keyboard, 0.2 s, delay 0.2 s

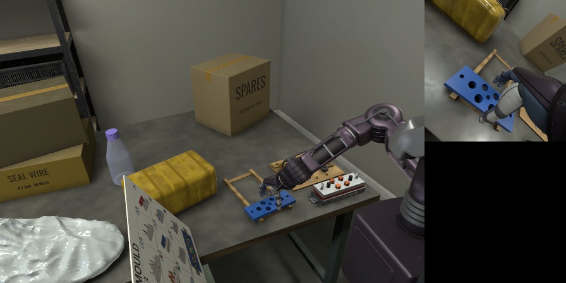R 147 697 753, 0 100 0, -46 0 89, 69, tips 12 -2 105, 20 80 106, 5 80 105, -8 34 56, -18 32 50. Base. Camera 741, -4 52 85, 100 7 0

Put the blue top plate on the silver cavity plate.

> f3
